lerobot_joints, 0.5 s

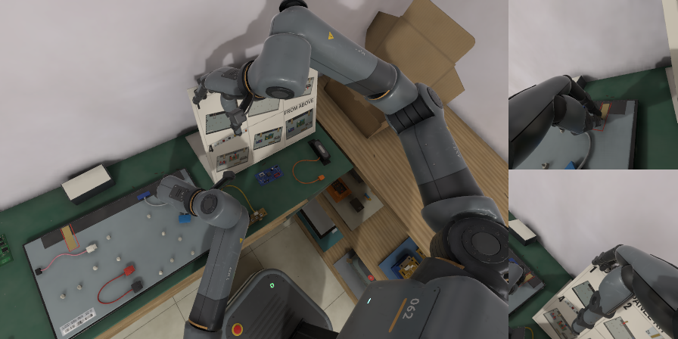R joints 67 62 -39 98 -117 86 -137, 603 -146 275, 0 0 -100, 100 0 0, 96, tips 17 -13 122, 29 106 124, 6 107 125, -18 107 121. L joints 32 13 -52 91 -16 -84 86, 613 -2 37, 28 -6 -96, -89 -39 -24, 0, tips 17 -41 124, 24 -52 125, 6 -44 69, -13 -41 61. Torso joints 614. Base. Camera 367 117 733, 17 -43 -89, -72 -67 18
{"right_j1.pos": 66.9, "right_j2.pos": 62.3, "right_j3.pos": -39.4, "right_j4.pos": 97.9, "right_j5.pos": -116.7, "right_j6.pos": 86.1, "right_j7.pos": -136.6, "right_grip.pos": 100, "right_thumb_x.pos": 16.8, "right_thumb_y.pos": -12.7, "right_thumb_z.pos": 121.9, "right_index_x.pos": 29.1, "right_index_y.pos": 105.9, "right_index_z.pos": 123.5, "right_middle_x.pos": 5.6, "right_middle_y.pos": 107.0, "right_middle_z.pos": 124.6, "right_ring_x.pos": -18.0, "right_ring_y.pos": 106.8, "right_ring_z.pos": 121.1, "left_j1.pos": 31.7, "left_j2.pos": 12.8, "left_j3.pos": -51.6, "left_j4.pos": 91.5, "left_j5.pos": -16.4, "left_j6.pos": -83.7, "left_j7.pos": 85.5, "left_grip.pos": 0, "left_thumb_x.pos": 16.6, "left_thumb_y.pos": -40.8, "left_thumb_z.pos": 123.6, "left_index_x.pos": 23.9, "left_index_y.pos": -52.5, "left_index_z.pos": 125.0, "left_middle_x.pos": 5.6, "left_middle_y.pos": -43.9, "left_middle_z.pos": 68.9, "left_ring_x.pos": -13.3, "left_ring_y.pos": -41.4, "left_ring_z.pos": 60.8, "t1.pos": 613.8, "forward.pos": 0.0, "left.pos": 0.0, "turn_left.pos": 0.0}

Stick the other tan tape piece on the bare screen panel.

{"right_j1.pos": 66.9, "right_j2.pos": 62.2, "right_j3.pos": -39.5, "right_j4.pos": 97.9, "right_j5.pos": -116.7, "right_j6.pos": 86.1, "right_j7.pos": -136.6, "right_grip.pos": 100, "right_thumb_x.pos": 16.8, "right_thumb_y.pos": -12.7, "right_thumb_z.pos": 121.9, "right_index_x.pos": 29.1, "right_index_y.pos": 105.9, "right_index_z.pos": 123.5, "right_middle_x.pos": 5.6, "right_middle_y.pos": 107.0, "right_middle_z.pos": 124.6, "right_ring_x.pos": -18.0, "right_ring_y.pos": 106.8, "right_ring_z.pos": 121.1, "left_j1.pos": 32.1, "left_j2.pos": 13.6, "left_j3.pos": -50.8, "left_j4.pos": 91.5, "left_j5.pos": -14.2, "left_j6.pos": -81.7, "left_j7.pos": 83.2, "left_grip.pos": 0, "left_thumb_x.pos": 17.6, "left_thumb_y.pos": -45.3, "left_thumb_z.pos": 122.2, "left_index_x.pos": 23.1, "left_index_y.pos": -49.2, "left_index_z.pos": 123.1, "left_middle_x.pos": 5.6, "left_middle_y.pos": -43.9, "left_middle_z.pos": 69.1, "left_ring_x.pos": -13.2, "left_ring_y.pos": -41.5, "left_ring_z.pos": 60.8, "t1.pos": 613.9, "forward.pos": 0.0, "left.pos": 0.0, "turn_left.pos": 0.0}
